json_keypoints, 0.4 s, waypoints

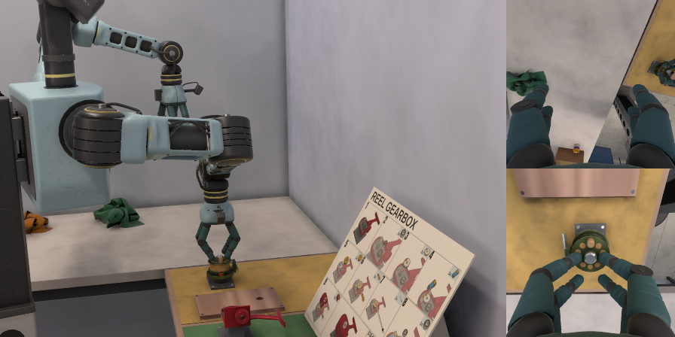R 414 85 75, 0 0 -100, -97 24 0, 23, tips 19 -20 131, 19 19 131, -19 19 131, -19 -18 131. L 426 410 330, 0 0 -100, 0 -100 0, 112, tips 19 66 131, 19 -66 131, -19 -66 131, -19 66 131. Base. Camera -215 -1522 679, 40 89 -22, 91 -42 -3
{"right": {"points": [414.7, 84.4, 194.7, 435.2, 79.6, 74.7, 393.7, 90.0, 74.8], "thumb": [18.9, -19.5, 131.4], "index": [18.6, 19.4, 131.2], "middle": [-18.6, 18.7, 131.0], "ring": [-18.6, -18.4, 130.8]}, "left": {"points": [425.9, 410.4, 450.2, 425.7, 344.4, 330.3, 425.7, 476.1, 330.1], "thumb": [18.6, 66.1, 131.0], "index": [18.6, -66.2, 131.0], "middle": [-18.6, -66.2, 131.0], "ring": [-18.6, 66.2, 131.0]}, "base": [0.0, 0.0, 0.000]}

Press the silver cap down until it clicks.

{"right": {"points": [414.8, 85.3, 207.7, 430.0, 81.7, 87.7, 399.0, 89.5, 87.8], "thumb": [18.9, -13.5, 131.4], "index": [18.6, 14.4, 131.2], "middle": [-18.6, 14.3, 130.9], "ring": [-18.6, -15.0, 130.8]}, "left": {"points": [425.7, 410.2, 450.2, 425.7, 344.3, 330.3, 425.7, 476.0, 330.2]}, "base": [-0.1, -0.2, 0.000]}
